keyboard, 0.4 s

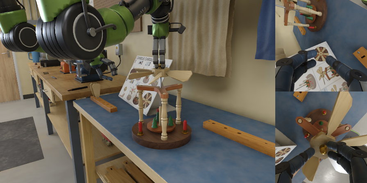R 81 81 733, 0 100 -1, -26 -1 -97, 25, tips 0 -22 145, 12 20 146, -12 20 147. L -134 164 993, 68 65 -35, -58 76 29, 18, tips 0 18 146, 12 -17 146, -12 -17 147. Base. Camera 361, -1 24 97, 100 3 0

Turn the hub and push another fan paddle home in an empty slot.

L> a40 f15 w58 i14 e6 j7
